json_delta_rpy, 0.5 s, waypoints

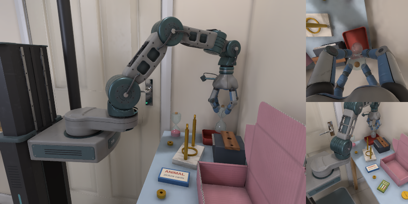R 639 165 168, 0 0 -100, 92 39 0, 43, tips 0 -31 157, 31 0 157, 0 31 157, -31 0 157. Base. Camera 388 -638 406, -8 96 -26, 100 8 0

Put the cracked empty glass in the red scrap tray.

{"arm": {"position": {"x": -1.0, "y": 2.1, "z": -14.5}, "rotation": {"roll": 0.1, "pitch": -0.1, "yaw": 0.0}, "grip": 0.18, "thumb": {"thumb_x": 0.0, "thumb_y": 8.7, "thumb_z": -3.4}, "index": {"index_x": -15.2, "index_y": 0.0, "index_z": -5.6}, "middle": {"middle_x": -0.5, "middle_y": -13.6, "middle_z": -5.7}, "ring": {"ring_x": 15.7, "ring_y": 0.0, "ring_z": -5.8}}}
